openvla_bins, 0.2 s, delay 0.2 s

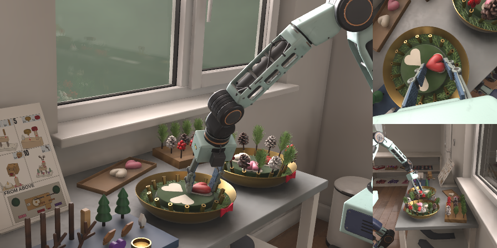R 41 165 1313, -18 72 67, 96 -3 29, 55. Base. Camera 596, 6 -96 -28

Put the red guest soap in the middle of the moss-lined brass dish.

128 128 128 128 128 128 120 128 128 128
